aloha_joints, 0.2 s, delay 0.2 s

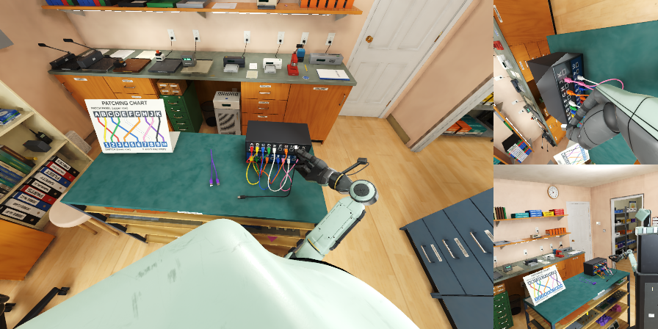R joints -12 16 112 71 -99 112, 487 344 1095, -27 93 26, 17 32 -93, 0, tips 22 44 148, 22 70 150, 8 54 76, -13 51 68. Torso joints 633. Base. Head 59 52. Camera 69 64 1606, 32 53 -79, 86 -51 0
[-0.204, 0.273, 1.958, 1.236, -1.727, 1.955, 0.00, 0.022, 0.044, 0.148, 0.022, 0.070, 0.150, 0.008, 0.054, 0.076, -0.013, 0.051, 0.068, 0.633, 0.000, 0.000, 0.000, 1.030, 0.907]

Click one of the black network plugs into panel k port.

[-0.189, 0.354, 1.836, 1.076, -1.811, 2.058, 0.00, 0.023, 0.056, 0.145, 0.024, 0.057, 0.146, 0.008, 0.054, 0.076, -0.013, 0.051, 0.068, 0.633, 0.000, 0.000, 0.000, 1.029, 0.907]
